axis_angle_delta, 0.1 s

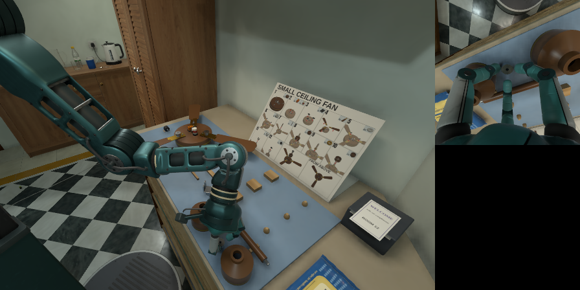R 167 -428 46, 3 5 -100, 99 14 4, 31, tips 0 -24 153, 21 12 153, -21 12 153. Base. Camera -99 -572 566, 72 39 -58, 46 -89 -2

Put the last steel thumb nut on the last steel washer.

position: 0.1 0.0 -1.3; rotation: 0.69 -0.45 -0.57 1.8; gripper: 3.1; index: 0.0 0.0 0.0; middle: 0.0 0.0 0.0
base: 0.0 0.0 0.0
